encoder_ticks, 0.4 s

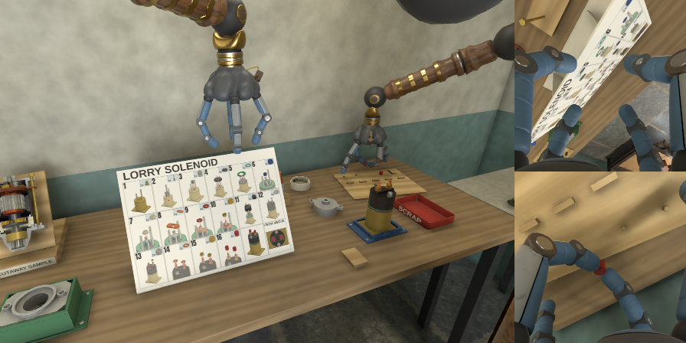R joints 36 78 -116 79 -98 63 -141, 736 -229 47, 0 0 -100, 99 13 0, 10, tips 0 -14 162, 119 0 175, 0 15 162, -119 0 175. L joints 78 98 -99 129 -90 78 -49, 504 384 319, 0 0 -100, -17 -99 0, 83, tips 0 51 179, 52 0 179, 0 -51 178, -52 0 179. Torso joints 457. Base. Camera -191 553 569, 86 -28 -43, -32 -95 -3
2461,2937,732,2943,935,2761,447,10,0,-14,162,119,0,175,0,15,162,-119,0,175,2941,3159,922,3521,1025,2938,1489,83,0,51,179,52,0,179,0,-51,178,-52,0,179,457,0,0,2048

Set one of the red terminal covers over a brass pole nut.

2464,2942,732,2955,935,2764,455,0,0,-11,159,115,0,177,0,8,157,-116,0,176,2941,3159,922,3522,1025,2938,1489,83,0,51,179,51,0,179,0,-51,178,-52,0,179,457,0,0,2048
